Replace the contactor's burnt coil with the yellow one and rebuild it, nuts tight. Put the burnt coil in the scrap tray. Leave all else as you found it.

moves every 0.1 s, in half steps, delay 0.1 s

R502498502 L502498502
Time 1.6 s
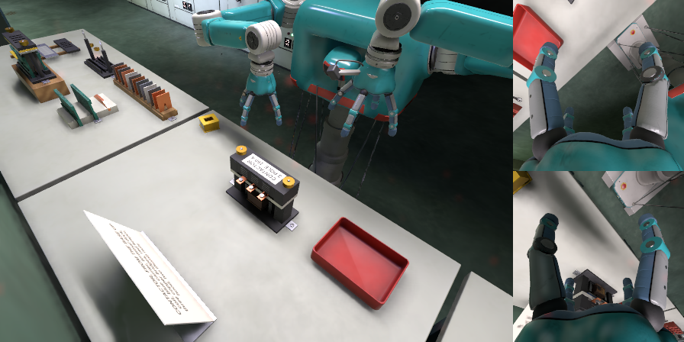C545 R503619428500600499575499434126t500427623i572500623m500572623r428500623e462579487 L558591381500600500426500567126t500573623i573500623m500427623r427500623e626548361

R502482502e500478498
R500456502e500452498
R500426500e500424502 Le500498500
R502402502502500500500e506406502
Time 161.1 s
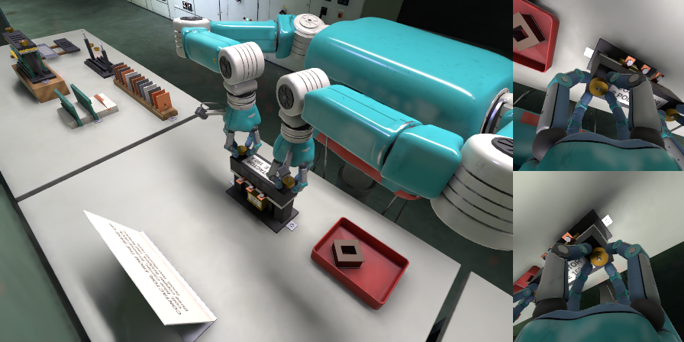C545 R491615381500600500543500590031t500478623i522500623m500522623r478500623e457571445 L517616356500600500422500438032t500523623i523500623m500477624r477500624e560555298

R502498502500382500500 L502498500500382500500
R500498502500408500500 L502496500500382500500
R502498502500454500500 L502498502500382500500
L502498502500406502500
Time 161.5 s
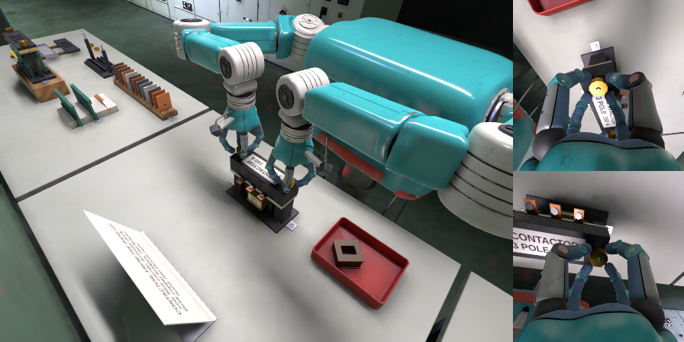C545 R490615382500600500472500596031t500478623i522500623m500522623r478500623e457573445 L518615356500600500496500400032t500523623i523500623m500477624r477500624e561551299

L500498500500454500500
L500496502500488500500
hold
L502498502
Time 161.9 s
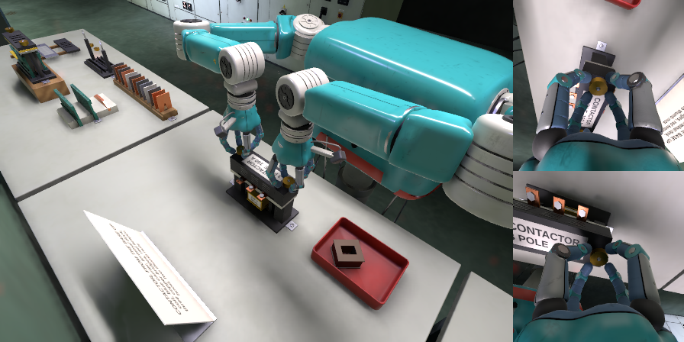C545 R491615382500600500470500595031t500478623i522500623m500522623r478500623e457573445 L517615356500600500528500404032t500523623i523500623m500477624r477500624e561550299

Rt500505500i495500500m500496500r504500500 L502498502500506500500t500495500i495500500m500506500r506500500
L502498500500518500500
R500496500500506500500t500505500i495500500m500496500 L502498502500544500500t500495500i494500500m500506500r506500500
R500498500500516500500t500499500i500500499m500496500r504500500 L502498502500578500500t500495500i494500500m500506499r506500499
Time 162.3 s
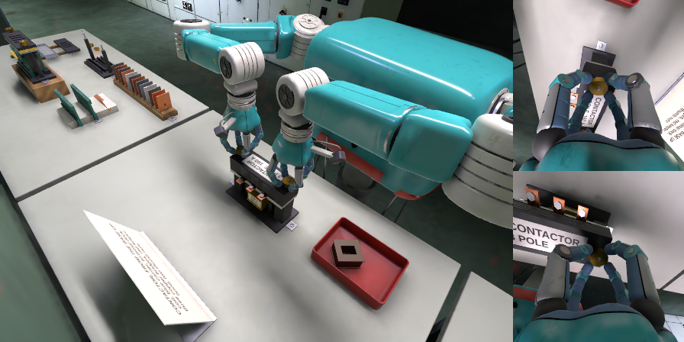C545 R491615382500600500471500596025t500481623i520500624m500520623r481500623e457573445 L517616356500600500518500402024t500519623i519500624m500482624r481500624e561551299

R502498502500542500500t500501500i498500499m500499500r501500500 L502498502500600500500t500497499i496500498m500505498r505500498
R502498502500578500500t500506497i490500496m500492496r508500497 L502498500500608500500t500492496i489500494m500512494r512500494
R502498502500600502500t500511495i484500493m500487493r513500493 L502498500500610498500t500488493i482500490m500518490r519500489
R502498500500608502500t500509496i487500495m500489495r510500495 L500496502498610498500t500486492i481500489m500520488r520500488e498510498
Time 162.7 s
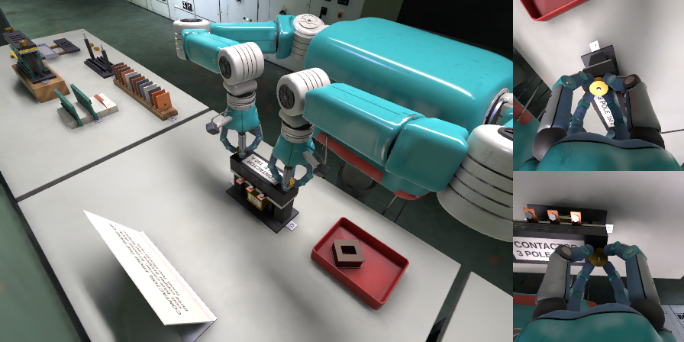C545 R491615382500600500512500599022t500483623i518500623m500518622r483500623e457573445 L518616356500600500448500414021t500518623i517500623m500484623r483500623e560555298

R502496502500608502500t500509496i487500494m500488495r511500494 L500496502498608500500t500487493m500519489r520500489
R502496502500608500500i486500493 L502496502500608500500
R502496502500610500500m500488494r512500494e500488502 L502496502500610500500r519500490
R502496502500610502500t500510495i484500492m500486493r513500493 L500494502500612500500i482500490
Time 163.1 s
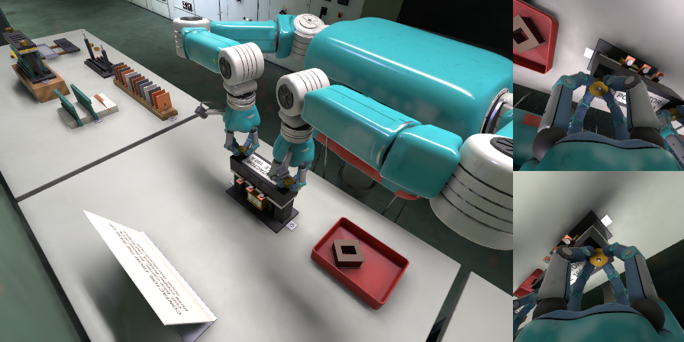C545 R491615382500600500580499561020t500483623i517500623m500517622r484500622e457571445 L518616356500600500402500478020t500517623i517500623m500484623r484500623e560558297

R502496502500610502500r514500493 L500494502500610500500
R502496502498610502500 L500496502500608500500
R502496502500610502500t500511495i483500492 L500496502500610500500
R502496502500608502500 L500494502500610500500
